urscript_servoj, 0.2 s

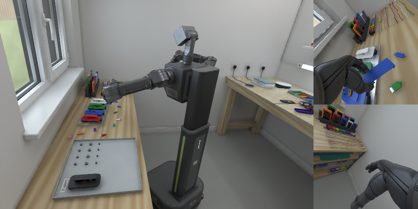R joints 102 72 -91 126 69 -75 56, 481 -267 1083, 0 -1 -100, 100 0 0, 81, tips 13 -11 103, 20 90 104, 5 89 105, -8 34 55, -18 33 50. L joints 43 74 -59 112 45 -56 52, 501 350 898, -2 0 -100, -99 -10 2, 26, tips 13 -20 104, 20 -59 105, 6 -58 105, -9 -35 47, -18 -35 43. Torso joints 738. Base. Camera -742 975 1525, 67 -62 -42, -65 -76 8
servoj([1.7841, 1.2653, -1.5870, 2.1940, 1.2034, -1.3063, 0.9730]) # right
rq_move(0) # right
set_thumb([0.013, -0.011, 0.103]) # right
set_index([0.020, 0.090, 0.104]) # right
set_middle([0.005, 0.089, 0.105]) # right
set_ring([-0.008, 0.034, 0.055]) # right
set_little([-0.018, 0.033, 0.050]) # right
servoj([0.7556, 1.2890, -1.0269, 1.9549, 0.7910, -0.9831, 0.9158]) # left
rq_move(172) # left
set_thumb([0.013, -0.020, 0.104]) # left
set_index([0.020, -0.059, 0.105]) # left
set_middle([0.006, -0.058, 0.105]) # left
set_ring([-0.009, -0.035, 0.047]) # left
set_little([-0.018, -0.035, 0.043]) # left
set_torso([0.738])
set_base([0.000, 0.000, 0.0000])

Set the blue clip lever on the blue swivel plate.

servoj([1.7839, 1.2644, -1.5872, 2.1925, 1.2035, -1.3063, 0.9724]) # right
rq_move(2) # right
servoj([0.7855, 1.3583, -1.0316, 1.7036, 1.2691, -0.7308, 0.1887]) # left
rq_move(218) # left
set_thumb([0.014, -0.037, 0.100]) # left
set_index([0.019, -0.049, 0.102]) # left
set_middle([0.005, -0.049, 0.102]) # left
set_ring([-0.009, -0.036, 0.047]) # left
set_base([0.000, 0.000, -0.0003])
